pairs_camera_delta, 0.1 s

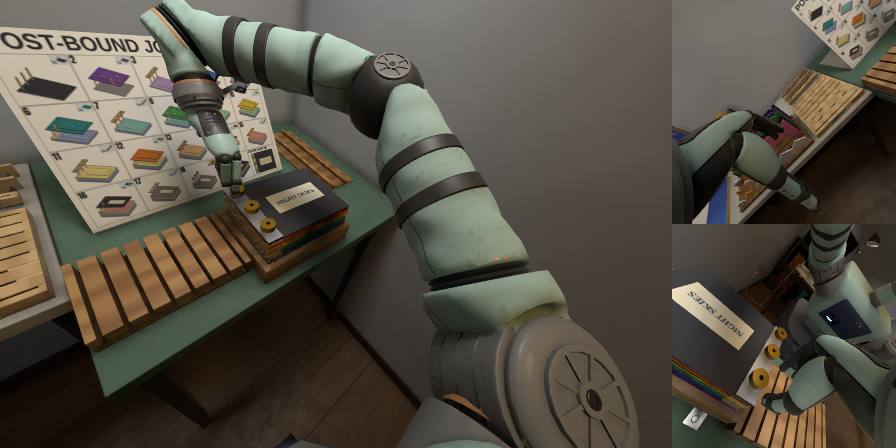R -182 -69 409, -23 69 68, 57 66 -48, 22, tips 12 15 104, 13 63 105, 6 37 62. L -414 114 8, -22 69 69, 66 63 -41, 81, tips 13 10 103, 18 -89 104, 3 -90 105. Base. Head -44 32. Camera 410, 22 -69 -69

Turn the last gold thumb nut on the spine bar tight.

R: position x=+35 y=-9 z=-14 rotation rx=+0.0 ry=+0.0 rz=-0.1 grip=+1 thumb thumb_x=+0 thumb_y=+0 thumb_z=+0 index index_x=+0 index_y=+0 index_z=+0 middle middle_x=+0 middle_y=+0 middle_z=+0 | L: position x=+0 y=+0 z=+0 rotation rx=+0.0 ry=-0.1 rz=+0.1 | base forward=+0 left=+0 turn_left=+0.0
